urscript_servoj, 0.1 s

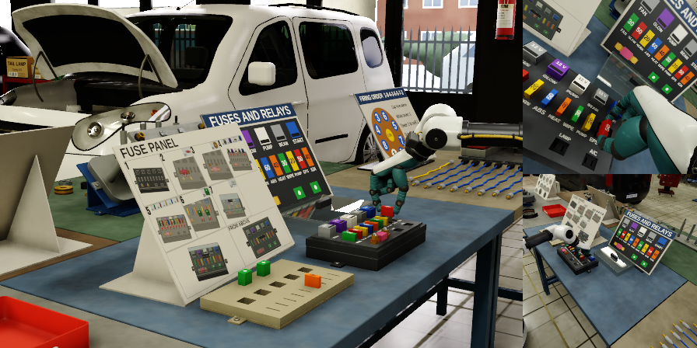R joints 6 63 77 49 -54 21, 437 -665 81, 0 0 -100, 87 -48 0, 14, tips 16 25 124, 15 64 126, 7 45 63, -10 43 56, -22 42 51. Torso joints 398. Base. Camera 590 918 457, 8 -98 -19, -100 -8 1
servoj([0.1116, 1.0940, 1.3369, 0.8625, -0.9444, 0.3710])
rq_move(218)
set_thumb([0.016, 0.025, 0.124])
set_index([0.015, 0.064, 0.126])
set_middle([0.007, 0.045, 0.063])
set_ring([-0.010, 0.043, 0.056])
set_little([-0.022, 0.042, 0.051])
set_torso([0.398])
set_base([0.000, 0.000, 0.0000])

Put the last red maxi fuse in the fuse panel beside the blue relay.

servoj([0.1098, 1.0924, 1.3369, 0.8579, -0.9328, 0.3633])
rq_move(255)
set_thumb([0.017, 0.042, 0.119])
set_index([0.018, 0.046, 0.120])
set_ring([-0.010, 0.044, 0.056])
set_base([0.000, 0.000, -0.0001])
